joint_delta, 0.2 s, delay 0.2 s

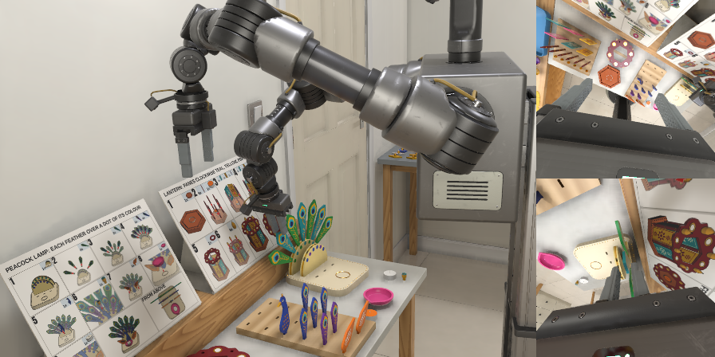R joints 92 17 -127 82 -74 5 85, 528 -288 934, -12 -32 -94, 94 -35 0, 20. L joints 120 7 -111 73 -84 34 152, 585 112 1245, 0 0 -100, 0 -100 0, 110. Torso joints 856. Base. Camera 100 1225 1571, 27 -92 -29, -96 -27 -6

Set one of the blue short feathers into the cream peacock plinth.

R507475525628517475624500 L499500500500501499500500 T501 B500500500
